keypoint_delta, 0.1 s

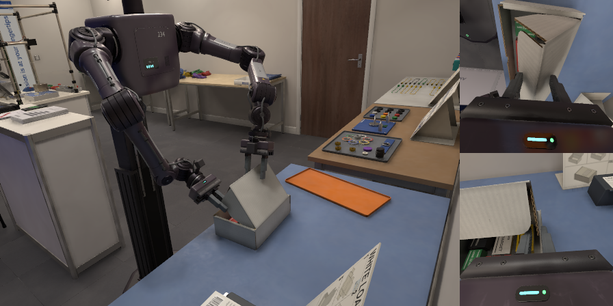R -51 549 879, 72 46 -51, -58 2 -81, 16. L 54 492 985, -13 95 -29, 83 -6 -56, 50. Base. Camera 675, -3 38 93, 100 7 0

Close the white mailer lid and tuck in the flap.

R482487512499504500499504500 L499501501507499496494500505 B500500500
